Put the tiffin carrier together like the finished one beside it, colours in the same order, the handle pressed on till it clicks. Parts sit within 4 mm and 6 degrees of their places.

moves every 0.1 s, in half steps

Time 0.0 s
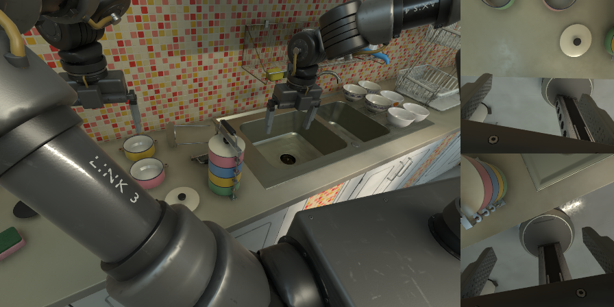C541 R547589385500600500596500527110e605497352 L440577354500600500596500527110e450504291

L500500500500500500460
L495506495500502500460
L487516489500506500460
L472534479500512500460
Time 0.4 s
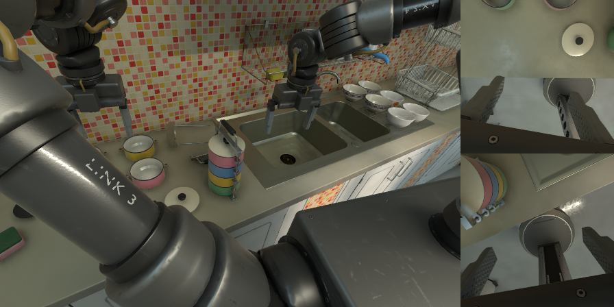C541 R547589385500600500596500527110e605497352 L438579353500600500597500525074e449505290

L456552466500516500460
L441566458500522500469
L433576450500526500500
L428582447500528500500
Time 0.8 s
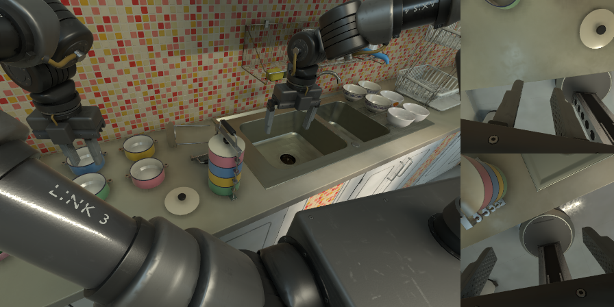C541 R547589385500600500596500527110e605497352 L426593343500600500600500508036e440512283

L430584446500528500500
L430584446501528502500
L430582448501528502500
L433576450500526500500
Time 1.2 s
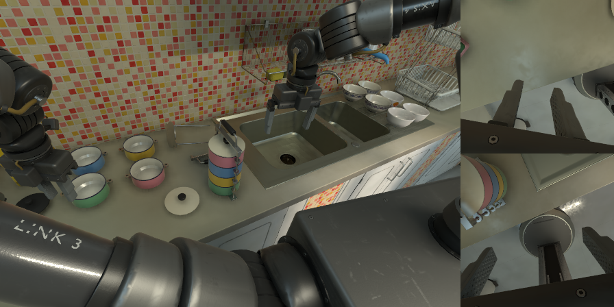C541 R547589385500600500596500527110e605497352 L411611332501600500599499488036e431523276

L441570456500522500500
L451556463501518502500
L461544471501514502500
L476528480501510502500
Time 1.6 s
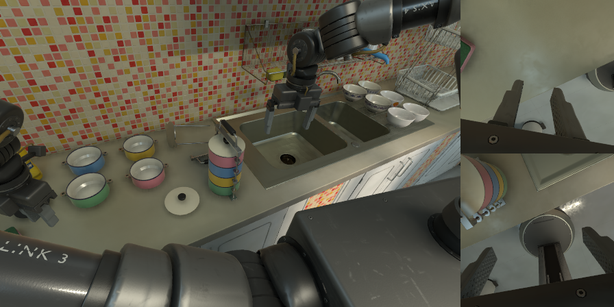C541 R547589385500600500596500527110e605497352 L402621326501600500597499477036e426531271

L484518488499506502500
L493508496498504501500
hold
hold
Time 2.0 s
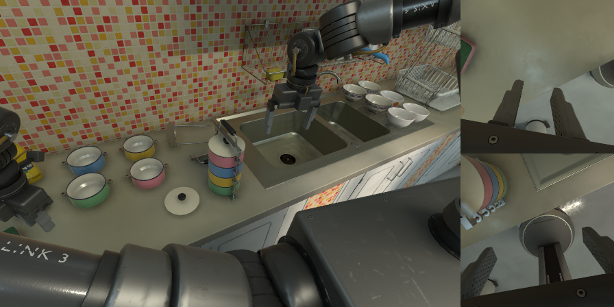C541 R547589385500600500596500527110e605497352 L400624324500600499596500473036e425533271

hold
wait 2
B502500500
B510500500
L500500500 B523500500
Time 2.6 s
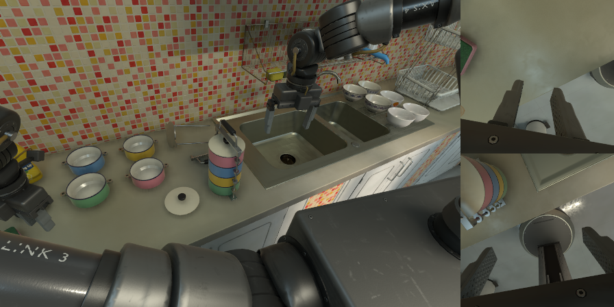C541 R547589385500600500596500527110e605497353 L399623325500600500596500474036e425532273

L499502504500500500500 B530500500
B525500500
B512500498
B502500492
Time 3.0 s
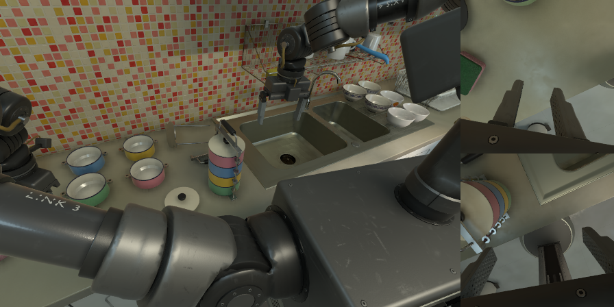C541 R543590397500600499596500527110e602497363 L396624336500600499596499473036e422533282

B499500482
B499500470
R505502505 L504498507 B499500458
B500500447
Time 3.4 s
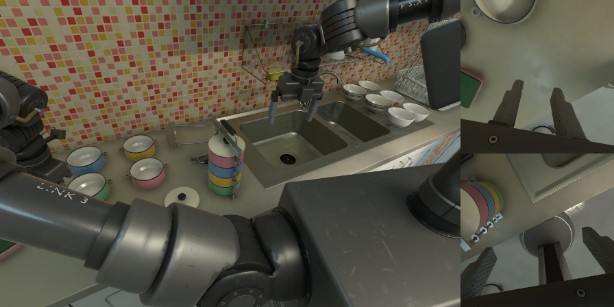C541 R553588396500600501598500520110e608497360 L401623347500600500594500466036e422533293

L501502510 B501500439
R503498497 B501500433
L503496495 B500500427
B499500423
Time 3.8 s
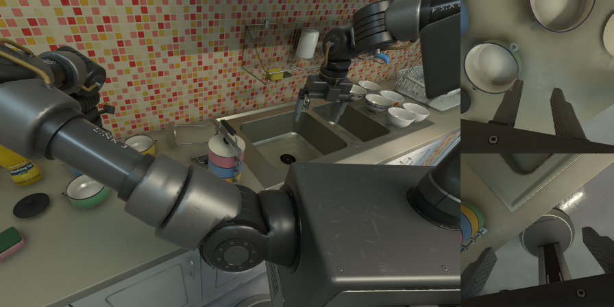C541 R575589399500600500600500501110e622497352 L417624380500600500586500449036e427532323

R502500501 L502500501 B499500418
B500500418
B501500419
L502498499 B500500422
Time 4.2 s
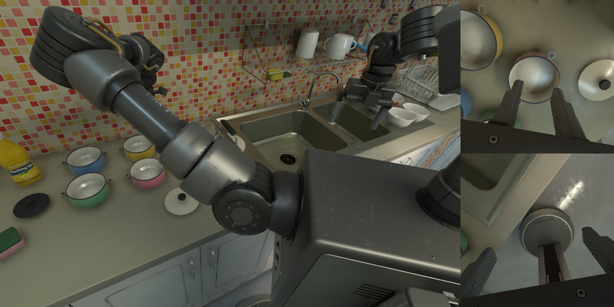C541 R602589396500600500597500477110e637497338 L444624415500600500571500430036e440532356

B500500427
B500500433
B500500439
R498500501 L498500499 B500500448
